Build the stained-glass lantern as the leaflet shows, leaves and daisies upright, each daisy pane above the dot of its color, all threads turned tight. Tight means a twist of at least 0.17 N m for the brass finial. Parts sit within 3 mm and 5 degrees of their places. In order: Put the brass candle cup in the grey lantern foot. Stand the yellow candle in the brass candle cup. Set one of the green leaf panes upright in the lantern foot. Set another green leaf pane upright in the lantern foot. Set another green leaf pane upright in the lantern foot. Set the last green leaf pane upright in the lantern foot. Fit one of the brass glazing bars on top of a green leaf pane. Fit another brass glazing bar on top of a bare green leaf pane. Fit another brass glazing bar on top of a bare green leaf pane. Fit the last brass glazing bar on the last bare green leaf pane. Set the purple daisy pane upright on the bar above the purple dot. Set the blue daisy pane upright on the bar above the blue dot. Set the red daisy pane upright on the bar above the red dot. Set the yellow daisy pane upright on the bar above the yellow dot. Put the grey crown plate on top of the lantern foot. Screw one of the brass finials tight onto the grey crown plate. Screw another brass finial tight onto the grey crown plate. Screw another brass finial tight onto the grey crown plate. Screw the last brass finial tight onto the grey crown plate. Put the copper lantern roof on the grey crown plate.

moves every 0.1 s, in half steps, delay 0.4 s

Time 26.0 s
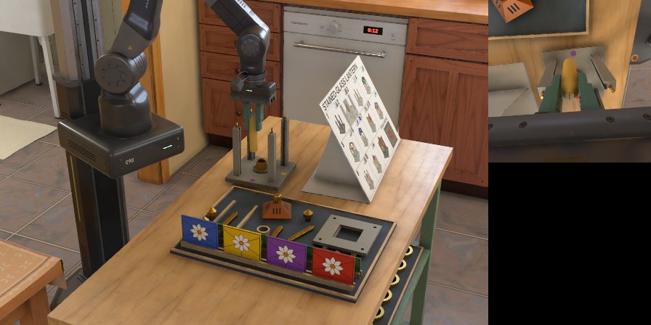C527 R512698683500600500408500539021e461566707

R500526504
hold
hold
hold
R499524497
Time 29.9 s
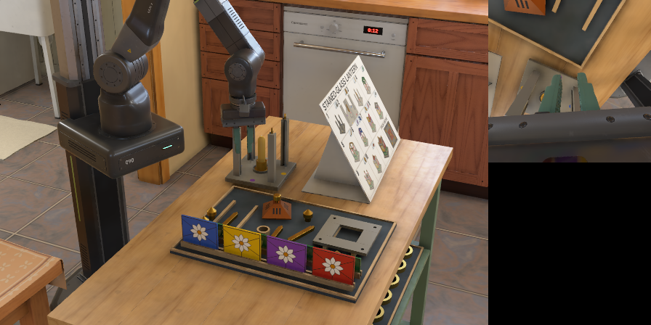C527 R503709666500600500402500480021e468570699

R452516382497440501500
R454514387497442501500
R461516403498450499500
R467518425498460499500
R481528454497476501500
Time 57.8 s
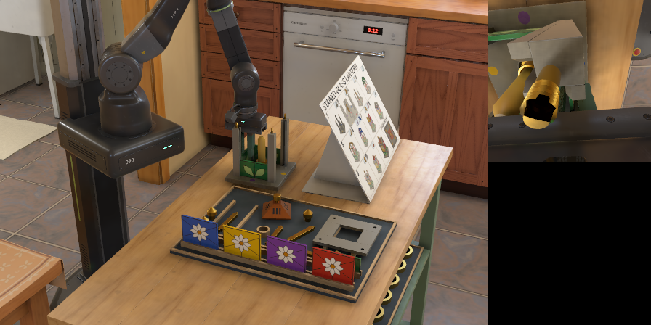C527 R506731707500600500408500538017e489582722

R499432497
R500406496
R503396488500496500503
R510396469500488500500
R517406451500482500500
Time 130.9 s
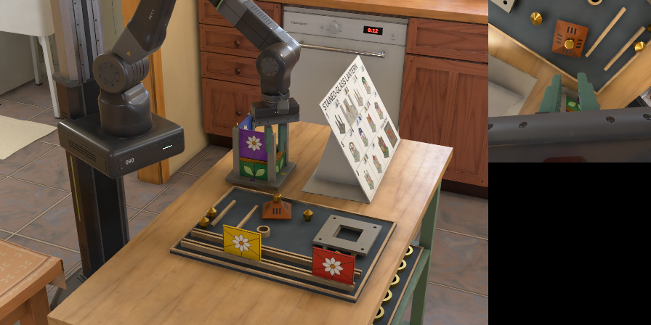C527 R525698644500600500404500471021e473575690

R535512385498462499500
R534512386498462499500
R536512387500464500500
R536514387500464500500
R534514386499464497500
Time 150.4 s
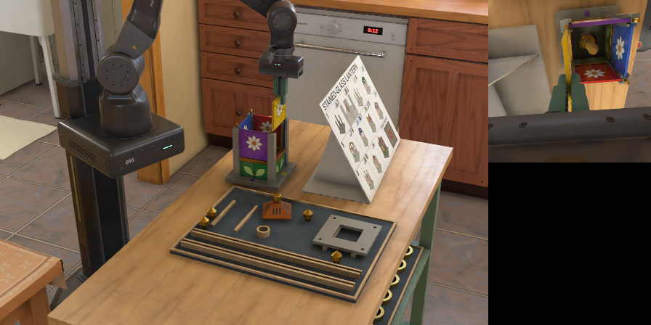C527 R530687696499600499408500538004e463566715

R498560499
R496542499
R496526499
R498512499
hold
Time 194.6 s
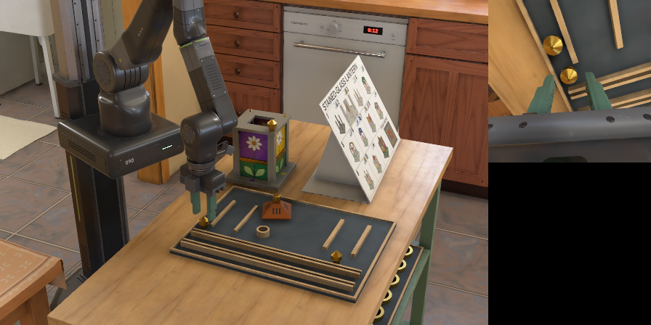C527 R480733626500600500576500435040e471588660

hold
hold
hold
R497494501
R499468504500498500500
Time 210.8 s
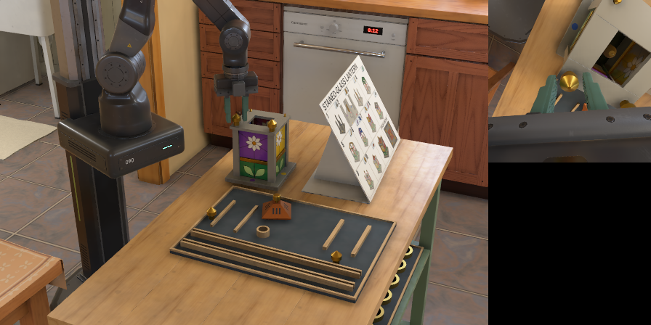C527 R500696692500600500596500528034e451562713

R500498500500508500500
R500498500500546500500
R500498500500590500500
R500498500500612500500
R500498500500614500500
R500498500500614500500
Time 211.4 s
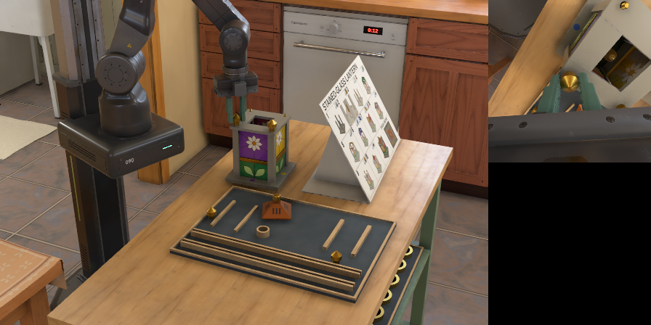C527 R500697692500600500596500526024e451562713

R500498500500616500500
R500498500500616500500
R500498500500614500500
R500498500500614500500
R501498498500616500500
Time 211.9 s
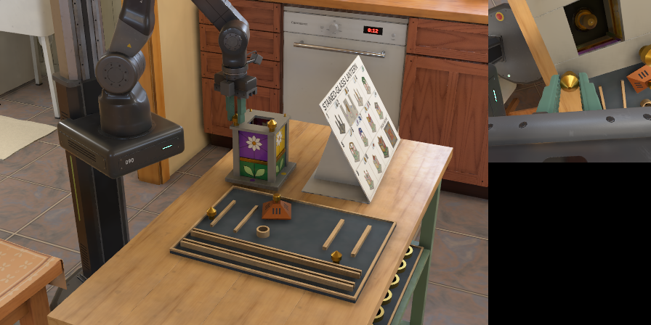C527 R499697692500600500573500432024e451562713

R501498498500616500500
R501498498500614500500
R501498498500614500500
R501498498500616500500
R501498498500616500500
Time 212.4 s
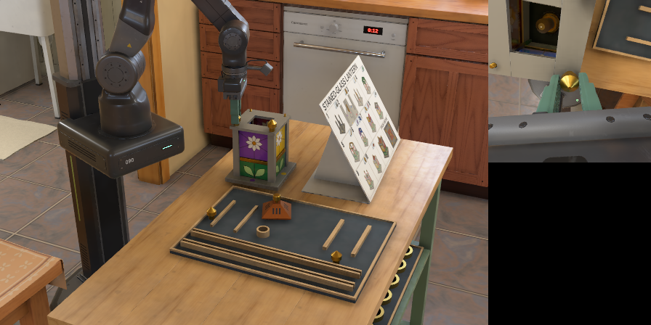C527 R499697692500600500465500406024e451562713

R501498498500614500500
R501498498500614500500
R501498498500616500500
R499498497500616500500
R499498497500614500500
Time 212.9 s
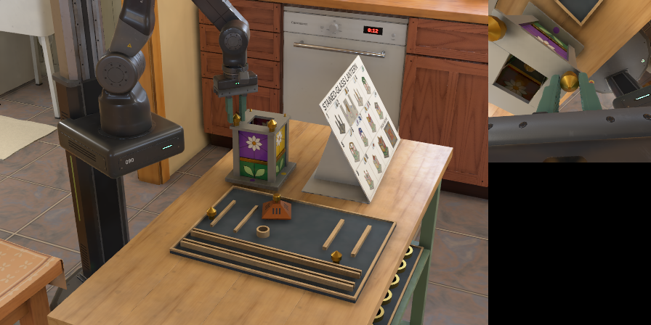C527 R500697692500600500401500485024e451562713

R499498497500614500500
R499498497500608500500
R499498497500568500500
R499498497500524500500
R499498497500504500500
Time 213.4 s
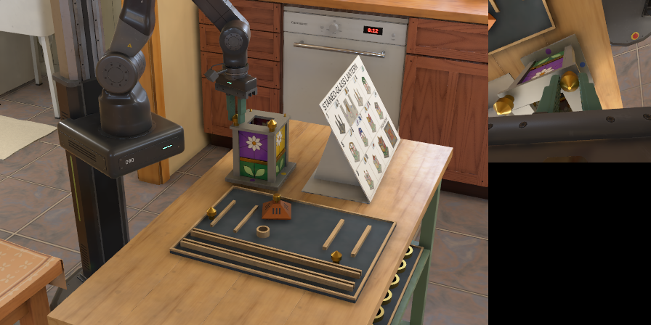C527 R500697692500600500431500573024e451562713

hold
R499498497500500500510
hold
hold
hold
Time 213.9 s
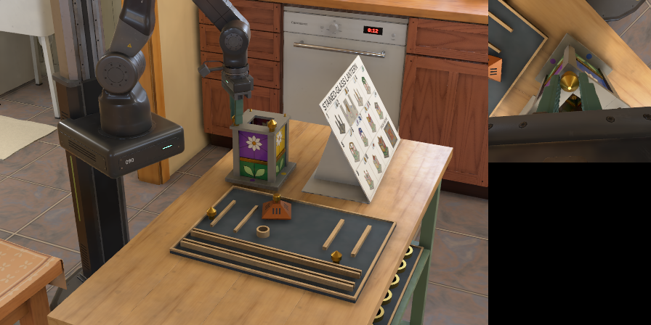C527 R500697692500600500466500594024e452562713

hold
hold
R497500501500490500500
R497500501500450500500
R498500499500408500500
R498500499500388500500
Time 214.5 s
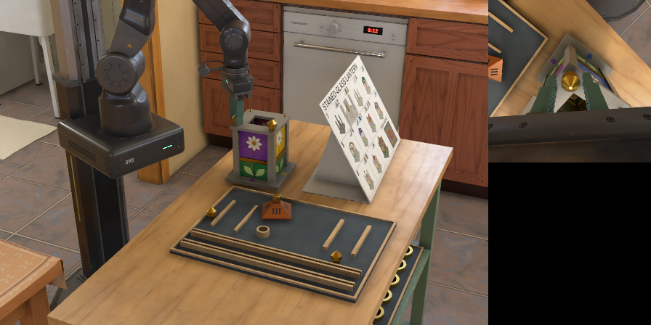C527 R500697692500600500466500594034e451562713

R498500499500384500500
R500498500500384500500
R500498500500384500500
R498500499500382500500
R498500499500382500500
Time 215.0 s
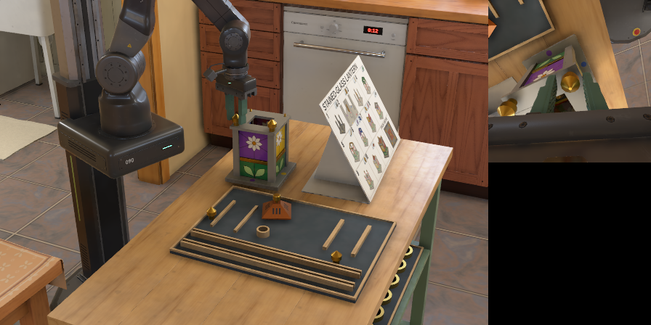C527 R500697692500600500421500561034e451562713

R498498499502384501500
R498498499502384501500
R498500499500384500500
R500500500500382500500
R500500500500382500500
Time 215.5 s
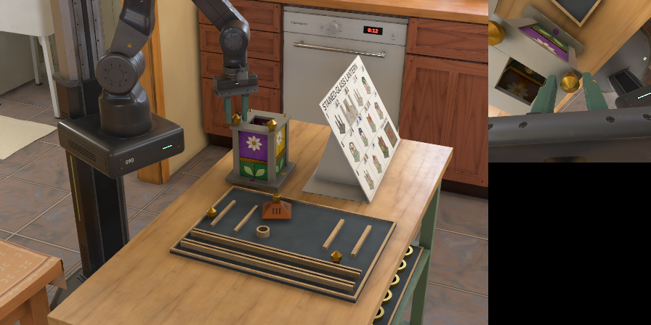C527 R500697692500600500409500458034e451562713

R498500499500384500500
R498498499500384500500
R498498499500384500500
R498500499500382500500
R498500499500382500500
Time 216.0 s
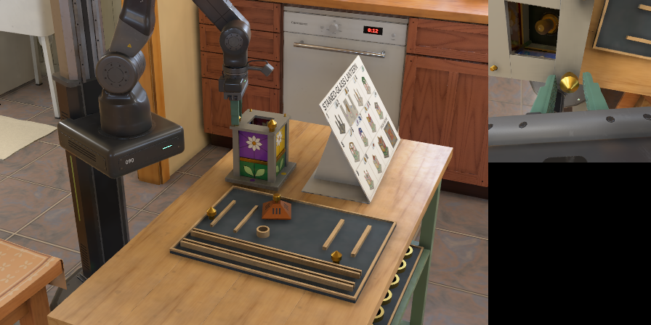C527 R500697692500600500494500400034e452562713

R499500502500384500500
R499498502501384498500
R498498499501382498500
R498500499500390500466
R498500499500432500500
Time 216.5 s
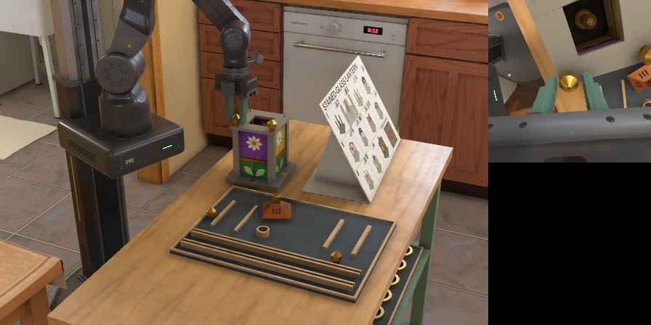C527 R500697692500600500586500449034e452562713

R498500499500476500500
hold
hold
hold
R500498500500508500500
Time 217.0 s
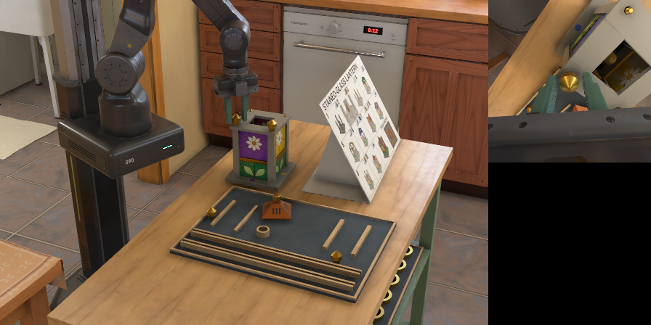C527 R500697692500600500592500539034e451562713

R500500500500548500500
R500500500500590500500
R500500500500610500500
R500500500500614500500
R500500500500614500500
R500500500500614500500
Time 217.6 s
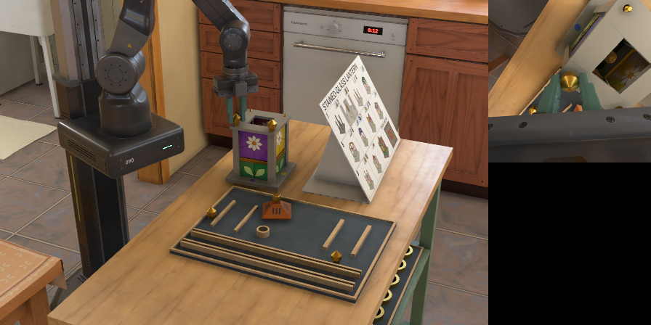C527 R500697692500600500596500527024e451562713

R500500500500616500500
R500498500500616500500
R500500500500614500500
R500500500500614500500
R501498498500614500500
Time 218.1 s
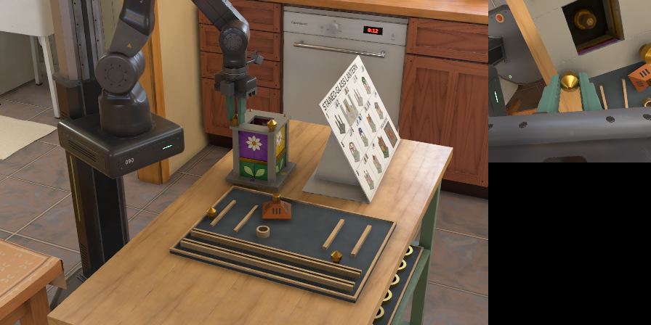C527 R500697692500600500572500430024e451562713

R501498498500616500500
R501498498500616500500
R501498498500614500500
R501498498500614500500
R501498498500616500500
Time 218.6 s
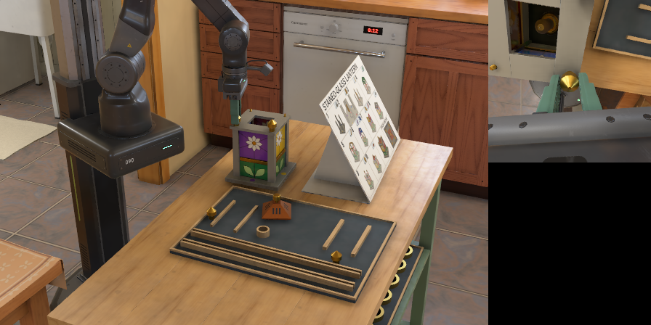C527 R500697692500600500473500404024e451562713

R501498498500616500500
R501498498500614500500
R501498498500614500500
R499498497500616500500
R499498497500616500500
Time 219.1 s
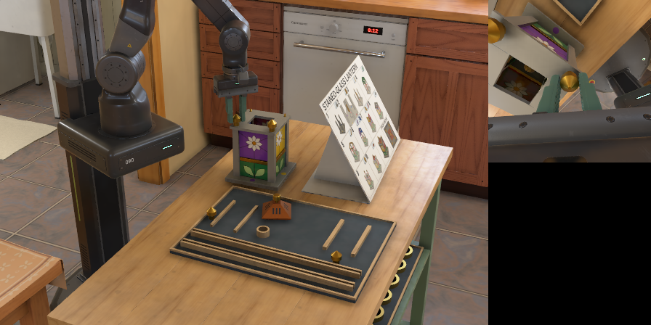C527 R500697692500600500403500477024e451562713

R500500500500608500500
R500500500500568500500
R501500498500528500500
hold
hold
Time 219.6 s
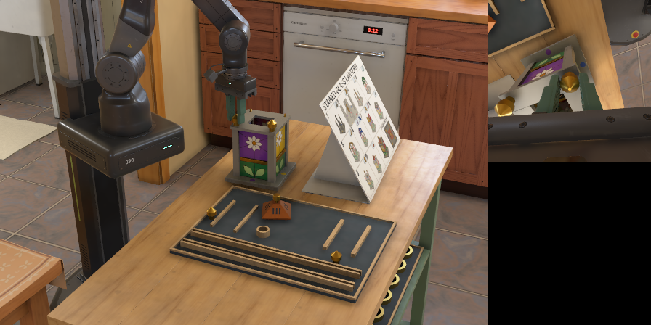C527 R499697692500600500432500574025e451562713

R501500498498500499513
hold
hold
hold
hold
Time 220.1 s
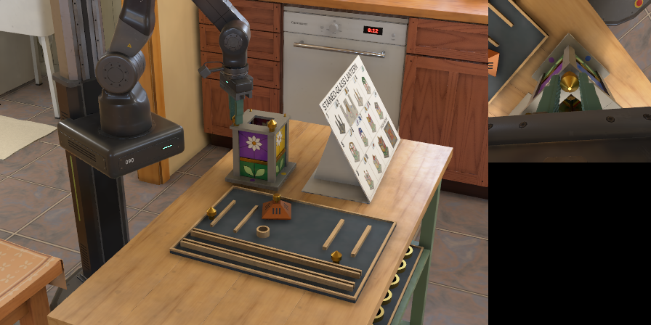C527 R500697692500600500458499591024e452562713

hold
R497494501
R498470499
R497448497500494500500
R492450482500478500503
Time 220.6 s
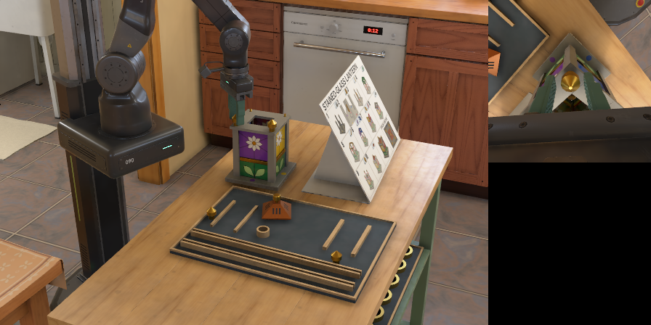C527 R500697692500600500458500591037e452562713

R488466465500460500500
R485488445500438500500
R480506430500418500500
R478524420500406500500
R475536415500400500500
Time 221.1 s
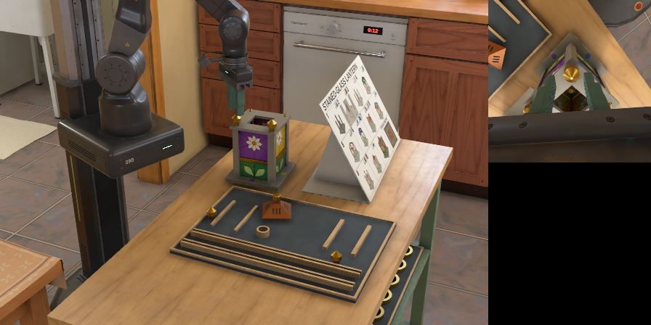C527 R499689691500600500452500588037e443560713

R476550413500398500500
R475560415498398499500
R475568415497398501500
R475572415497398501500
R475574415498400499500
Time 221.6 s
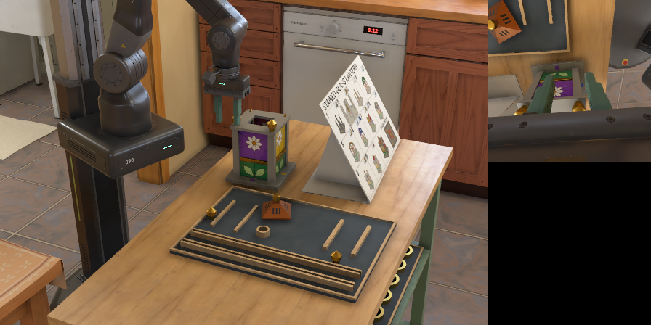C527 R494691672500600500405500531040e446561706

R476572420498404499500
R479564434498418499500
R486556449500436500500
R491550468499460502500
R495546485497482501500
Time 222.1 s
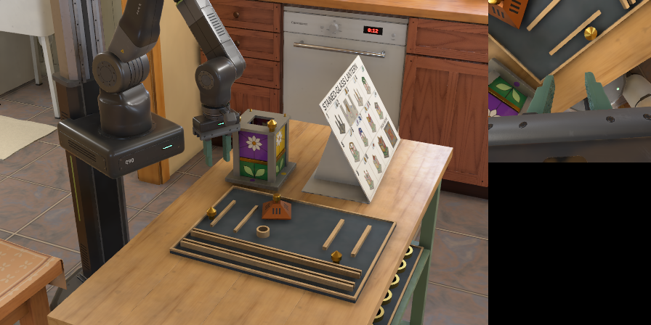C527 R487711647500600501424501435040e464573682

R497528497498494499500
hold
hold
hold
hold
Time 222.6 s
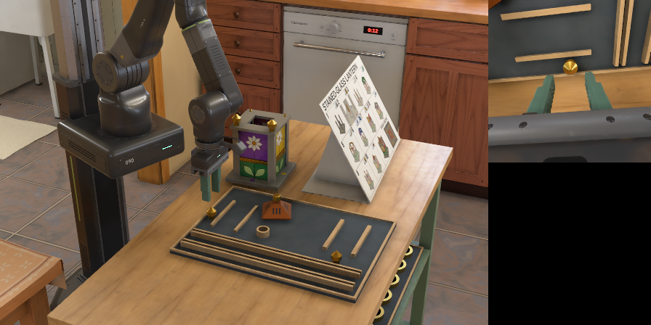C527 R484725637500600500456500410040e471581671

hold
R499498502
R499498504
hold
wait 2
R499520502
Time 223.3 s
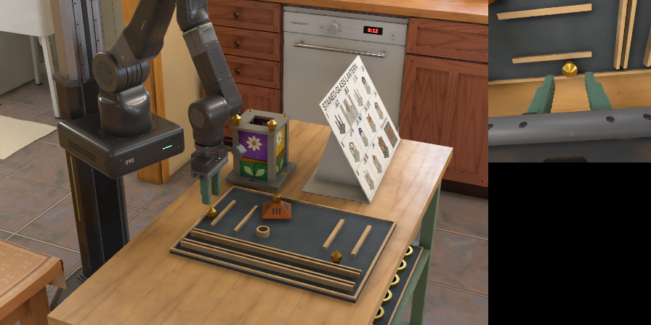C527 R484726637500600500457500410040e471582670

R497540501
R498544499
R498534499
R497526501
R499520502498500499460
R499512502
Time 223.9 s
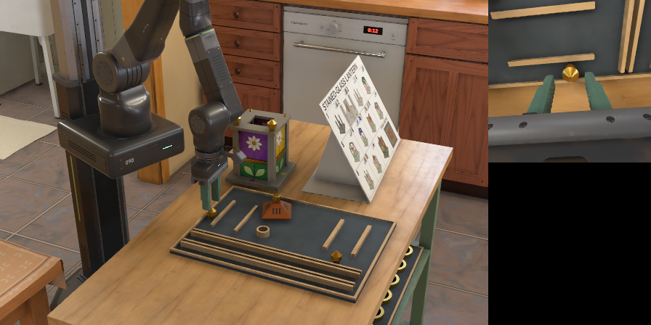C527 R484732637500600500457500410040e474585668

R499504502500500500500
hold
hold
hold
R499494502
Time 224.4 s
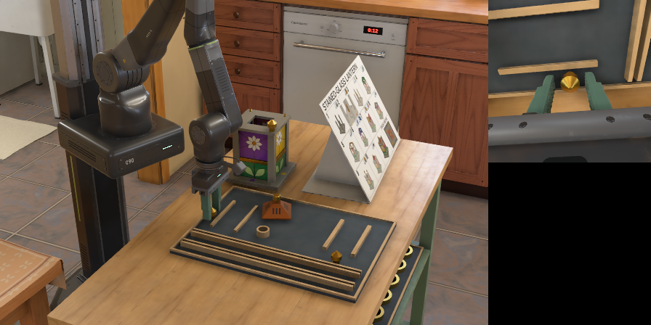C527 R484737637500600500457500410035e478590664

R500472504500494500500
R506448511500484500500
R518436526500464500500
R528436543500444500500
R539432558500424500500
R547424566500410500500
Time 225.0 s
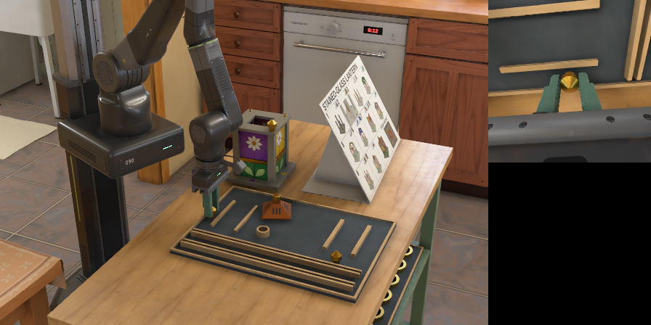C527 R484735637500600500459500409024e477588665

R548420570500404500500
R547420572501402498500
R550420571503402499500
R550422571502402501500
R550428571500402500500
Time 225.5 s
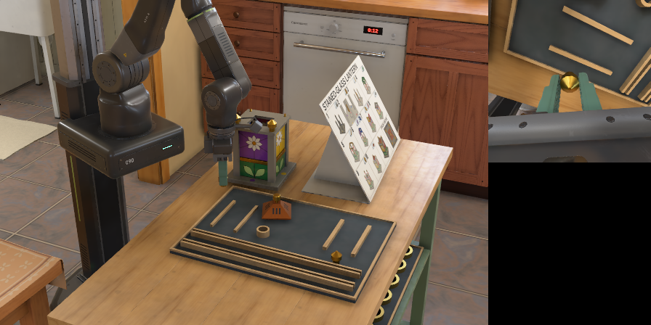C527 R493717649500600499514500401024e470575683

R550434571500402500500
R550440571502402501500
R548448570502402501500
R548458570503404499500
R548470570501404498500
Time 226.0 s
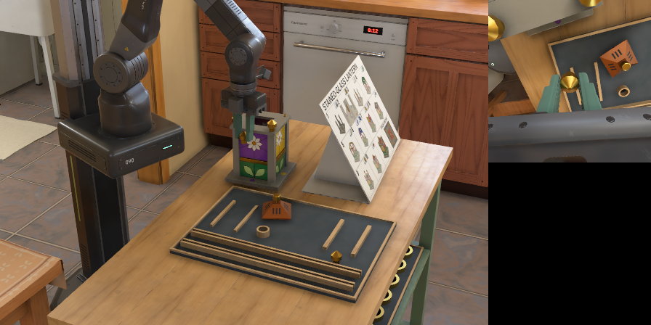C527 R506696668500600499587500451024e459565702

R545486565501408498500
R542498562502414501500
R543508560502416501500
R542514557501418498500
R534518550501430498500
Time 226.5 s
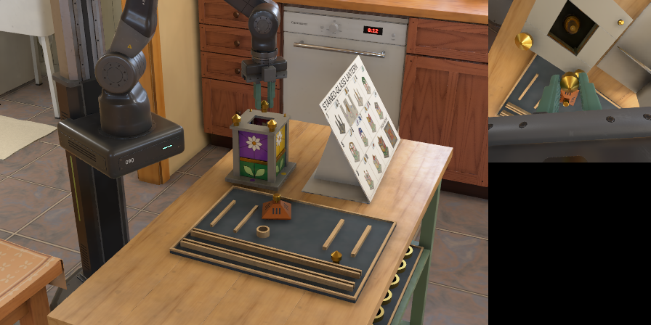C527 R520684687500600499592500539024e455563712

R525520540501444498500
R515528523500466500500
R505534509500486500500
R499522502
R496506499
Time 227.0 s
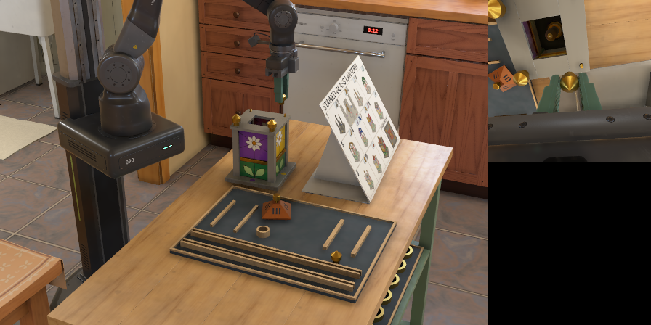C527 R532686703500600500540500592024e463566717

hold
R498498499500498500500
hold
hold
hold
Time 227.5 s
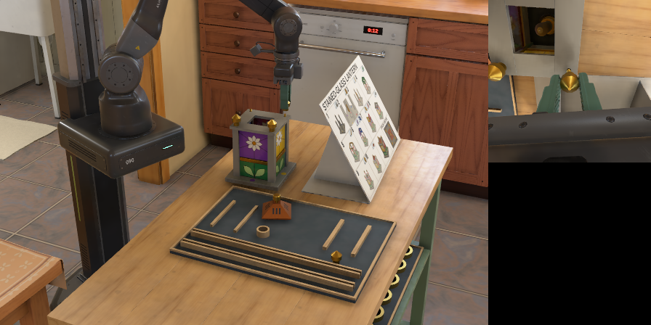C527 R534692706500600500525500597024e469569719

hold
R496498499
hold
R497498497
hold
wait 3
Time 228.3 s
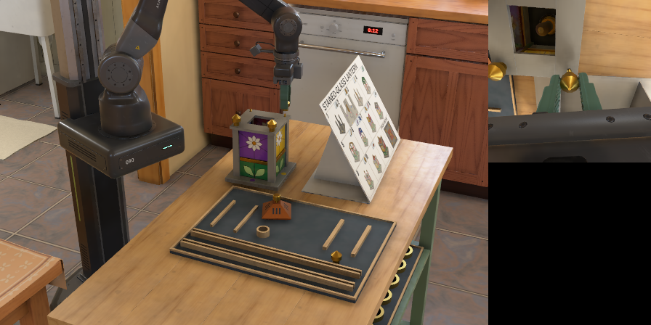C527 R534692706500600500524500597024e469569719

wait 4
R498508499
R497516501501502498500
R496518500
R496514499500508500500
R498508499500548500500
R500502500500592500500
R498500499500614500500
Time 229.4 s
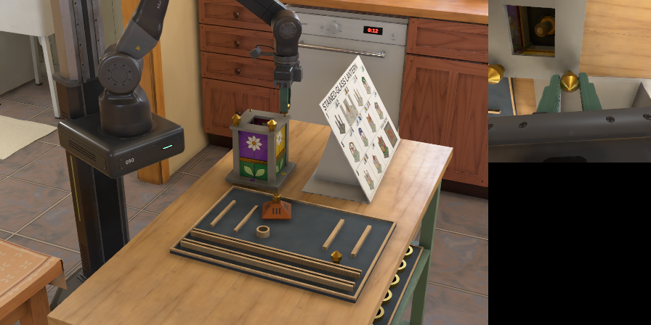C527 R534695706500600500524500597024e470569719

R498500499500618500500
R498500499500618500500
R499500497500618500500
R499500497500620500500
R499500497500620500500
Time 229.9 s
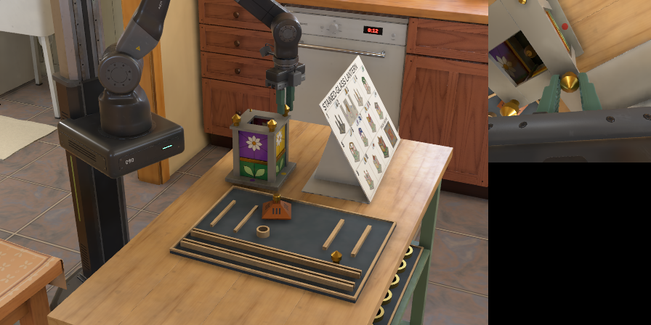C527 R534696706500600500580500560024e471570719

R499500497500618500500
R499500497500618500500
R499500497500618500500
R499500497500618500500
R499500497500618500500
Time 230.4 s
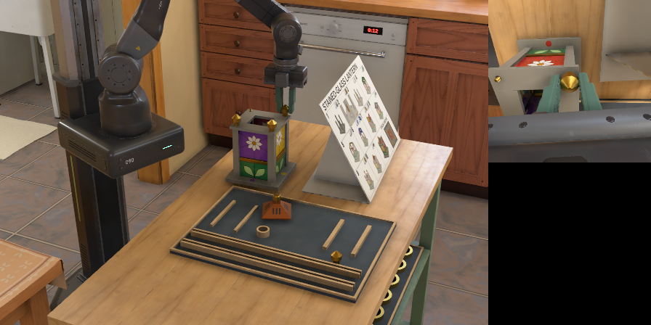C527 R534696706500600500590500456024e471570719

R497500497500618500500
R496500499500618500500
R496500499500620500500
R496500499500620500500
R496500499500618500500
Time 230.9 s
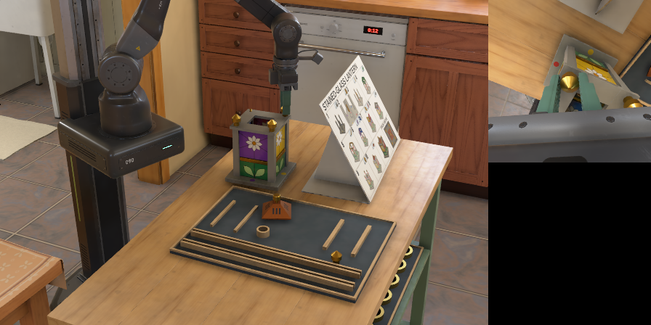C527 R534696706500600500502500400024e471570719

R496500499500618500500
R496500499500618500500
R496500499500618500500
R496500499500618500500
R498500499500618500500
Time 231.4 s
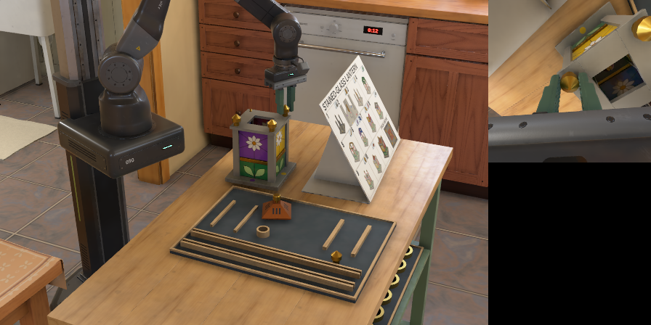C527 R534696706500600500412500453024e471570719

R498500499500618500500
R498500499500620500500
R498500499500612500500
R498500499500570500500
hold
